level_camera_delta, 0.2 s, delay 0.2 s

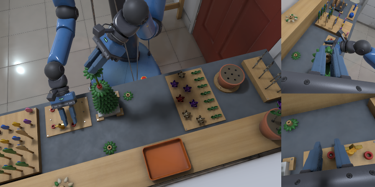R -316 828 270, 21 60 -77, -97 0 -26, 28. L -170 551 363, -67 60 -44, -55 0 84, 16. Base. Camera 883, -2 90 44, 100 2 0

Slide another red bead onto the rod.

R499528500500500500500 L501516499500500500484 B500500500
